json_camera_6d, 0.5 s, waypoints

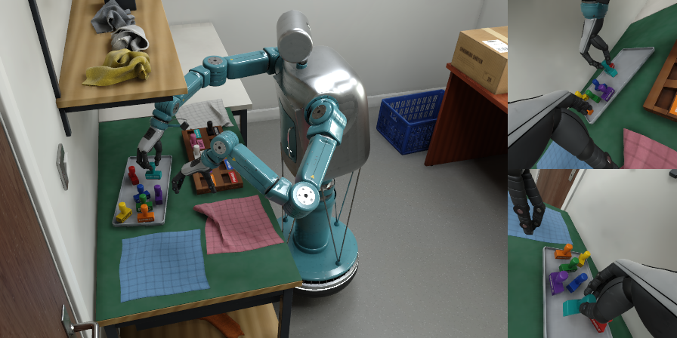R -356 -15 1643, -1 79 61, -69 44 -57, 14, tips 16 31 124, 22 58 125, 4 61 126. L -190 65 1528, 0 79 61, 100 6 -7, 96, tips 15 12 123, 21 -106 124, 4 -106 125. Base. Camera 1901, 1 -79 -61
{"right": {"position": [-0.356, -0.015, 1.643], "rotation": [0.719, 0.429, -0.546, -0.695, 0.436, -0.572], "gripper": 0.014, "thumb": [0.016, 0.031, 0.124], "index": [0.022, 0.058, 0.125], "middle": [0.004, 0.061, 0.126]}, "left": {"position": [-0.190, 0.065, 1.528], "rotation": [0.091, -0.604, 0.791, 0.996, 0.058, -0.070], "gripper": 0.096, "thumb": [0.015, 0.012, 0.123], "index": [0.021, -0.106, 0.124], "middle": [0.004, -0.106, 0.125]}, "base": [0.000, 0.000, 0.000]}

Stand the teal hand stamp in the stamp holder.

{"right": {"position": [-0.342, -0.074, 1.654], "rotation": [0.579, 0.499, -0.645, -0.815, 0.352, -0.461], "gripper": 0.000, "thumb": [0.016, 0.047, 0.120], "index": [0.021, 0.049, 0.122], "middle": [0.004, 0.053, 0.123]}, "left": {"position": [-0.190, 0.066, 1.528], "rotation": [0.091, -0.604, 0.792, 0.996, 0.057, -0.070], "gripper": 0.096, "thumb": [0.015, 0.012, 0.123], "index": [0.021, -0.106, 0.124], "middle": [0.004, -0.107, 0.126]}, "base": [0.000, 0.000, 0.000]}
